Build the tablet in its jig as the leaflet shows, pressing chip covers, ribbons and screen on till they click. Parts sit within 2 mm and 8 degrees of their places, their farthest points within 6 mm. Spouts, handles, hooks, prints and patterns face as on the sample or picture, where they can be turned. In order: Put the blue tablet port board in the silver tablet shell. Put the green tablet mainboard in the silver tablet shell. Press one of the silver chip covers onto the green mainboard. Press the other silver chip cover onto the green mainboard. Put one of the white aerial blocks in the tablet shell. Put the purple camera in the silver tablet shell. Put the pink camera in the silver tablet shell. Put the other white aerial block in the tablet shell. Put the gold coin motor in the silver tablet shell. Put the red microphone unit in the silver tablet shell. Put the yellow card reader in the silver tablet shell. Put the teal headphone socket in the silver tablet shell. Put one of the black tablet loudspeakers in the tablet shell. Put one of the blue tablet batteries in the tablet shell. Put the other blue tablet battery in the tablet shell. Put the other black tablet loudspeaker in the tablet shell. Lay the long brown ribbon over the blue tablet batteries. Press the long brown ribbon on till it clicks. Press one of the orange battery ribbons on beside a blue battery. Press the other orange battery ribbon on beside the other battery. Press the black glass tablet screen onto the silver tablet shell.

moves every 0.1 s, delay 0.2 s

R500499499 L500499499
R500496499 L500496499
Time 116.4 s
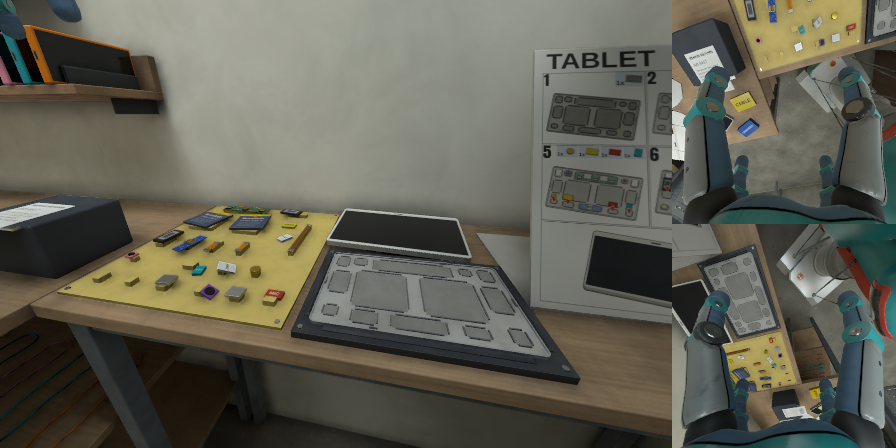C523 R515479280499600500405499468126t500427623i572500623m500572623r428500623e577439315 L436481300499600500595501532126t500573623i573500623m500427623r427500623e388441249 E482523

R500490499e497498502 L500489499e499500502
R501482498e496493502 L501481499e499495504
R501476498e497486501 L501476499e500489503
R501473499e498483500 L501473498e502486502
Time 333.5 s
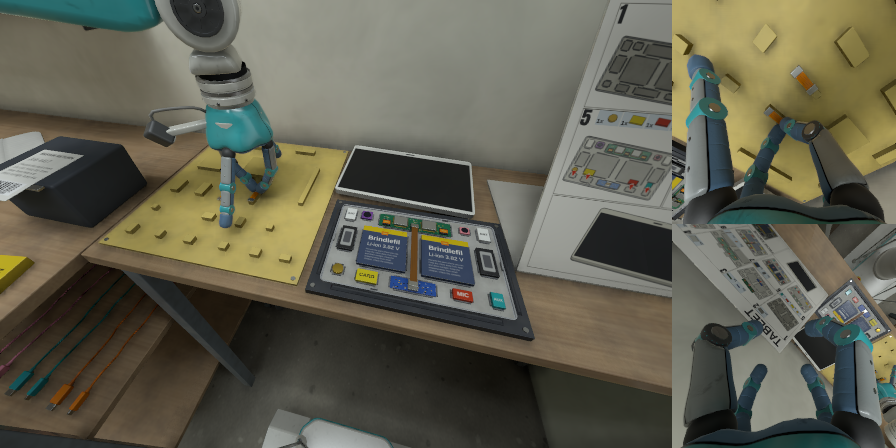C545 R563470308526596504406525523060t500463623i536500623m500536623r464500623e605422260 L468560329500600501403500524000t500503623i585500618m500494623r413500616e401491306 E513546

Lr505500503
L500498499
L500496499r504500502e500495502
L500493499i503500498r502500501
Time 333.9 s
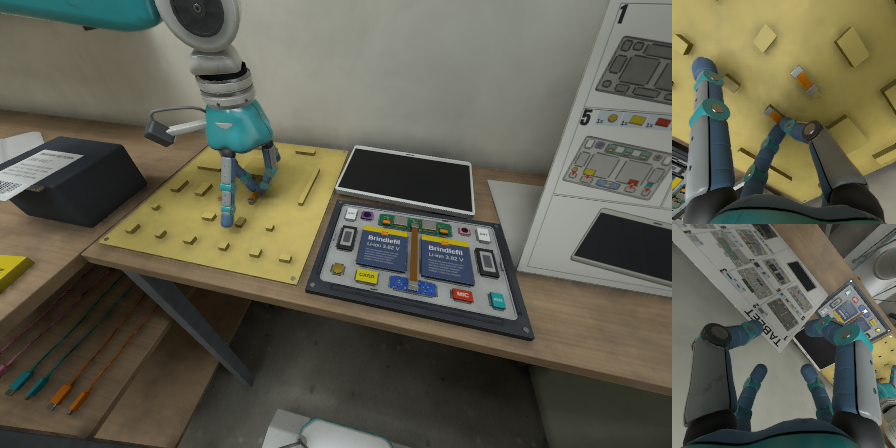C545 R563470308526596504406525523060t500463623i536500623m500536623r464500623e605422260 L468560329500600501403500524000t500503623i582500619m500494623r420500620e401491306 E513546

L500491499
L499492499r502500500
L499496500
Lr502500501
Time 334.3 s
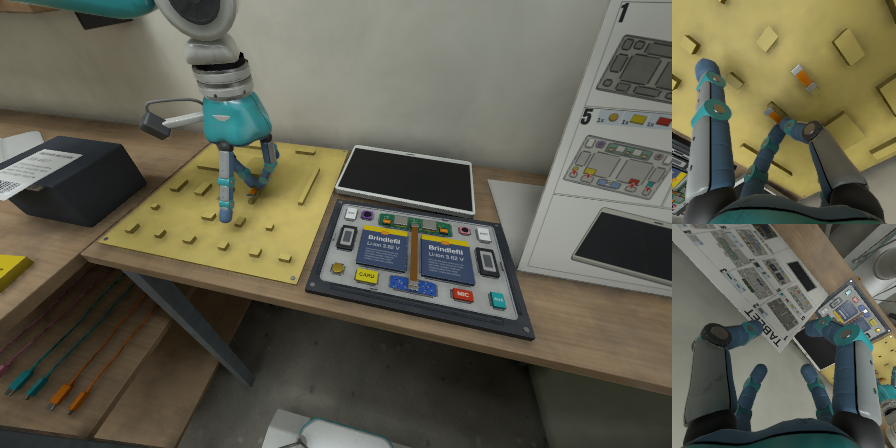C545 R563469308526596504406525523060t500463623i536500623m500536623r464500623e605422260 L468557329500600501403500524000t500503623i581500620m500494623r422500621e400489306 E513546

hold
L501498499
L506495497
L513492495
L525492491
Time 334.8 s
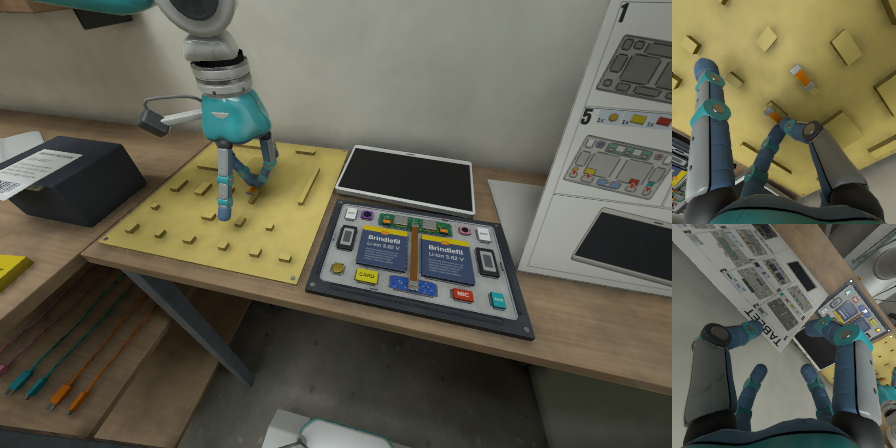C545 R563469308526596504406525523060t500463623i536500623m500536623r464500623e605422260 L468557329500600501403500524000t500503623i582500619m500494623r424500622e400488306 E513546

L536494487
L543496485
L547498484
L548498484
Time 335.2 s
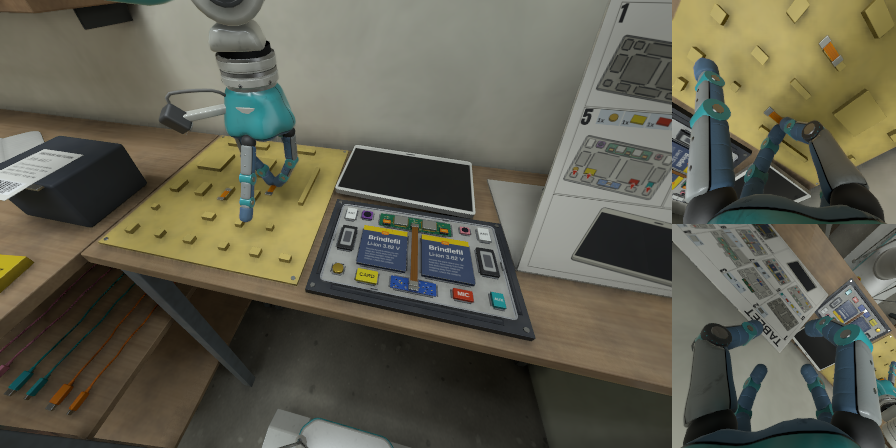C545 R563469308526596504406525523060t500463623i536500623m500536623r464500623e605422260 L478554326500600501403500524000t500503623i582500619m500494623r424500622e408489309 E513546

L548498483
L548499483
L548499484
L548498484
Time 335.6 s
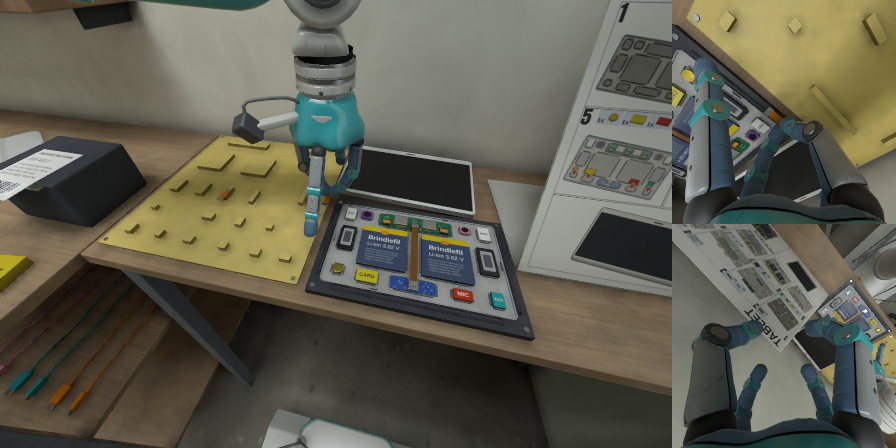C545 R563469308526596504406525523060t500463623i536500623m500536623r464500623e605422260 L499554319500600501403500524000t500503623i582500619m500494623r424500622e428492311 E513546

L547499484
L545500484
L541502485
L531505489
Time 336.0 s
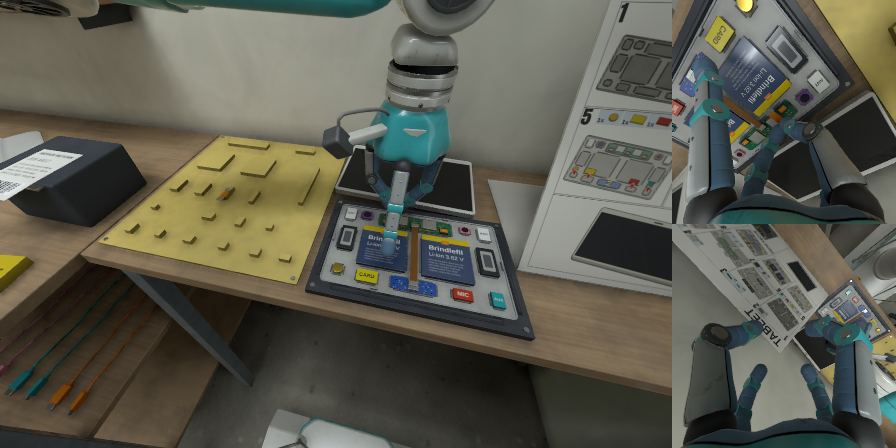C545 R563469308526596504406525523060t500463623i536500623m500536623r464500623e605422260 L520554312500600501403500524000t500503623i582500619m500494623r424500622e448494308 E513546

L520507493
L509505497
hold
hold
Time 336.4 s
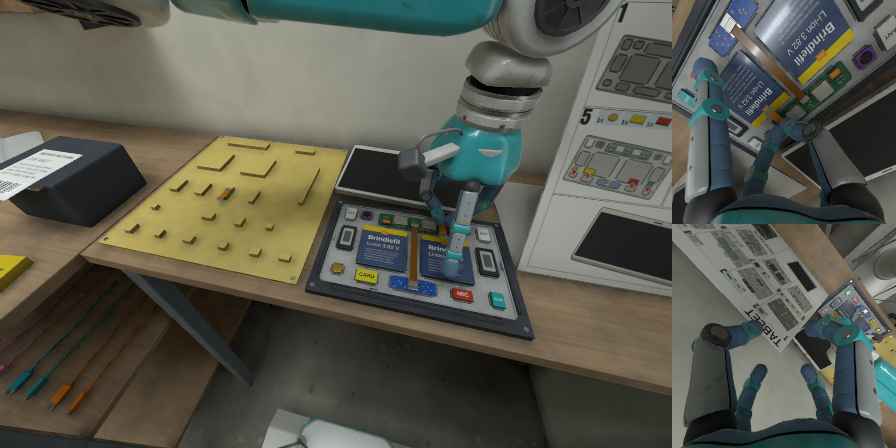C545 R563469308526596504406525523060t500463623i536500623m500536623r464500623e605422260 L534557308500600501403500524000t500503623i583500619m500494623r424500622e463494302 E513546

hold
hold
L499500499
L499501499500499500500
